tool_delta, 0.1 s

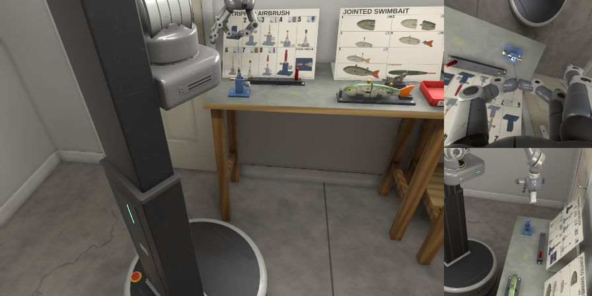R 32 406 1212, -10 99 0, -99 -10 -8, 0, tips 0 -12 157, 30 94 177, 0 8 159, -30 95 176. Base. Camera 1471, -4 62 79, 100 7 0

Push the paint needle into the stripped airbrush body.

R504500504500500500500t500502499i500500500m500495498r500500500 B500500500
